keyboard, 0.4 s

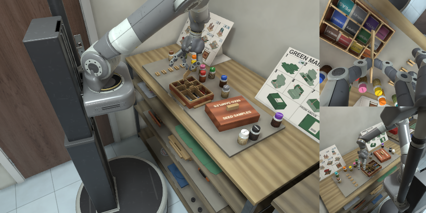R 140 631 1055, -11 99 3, -87 -11 49, 0, tips 0 -12 175, 30 95 177, 0 10 178, -30 99 175. Base. Camera 1633, -2 65 76, 100 3 0

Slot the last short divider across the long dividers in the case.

> d23 f4 s85 k1 e24 j1
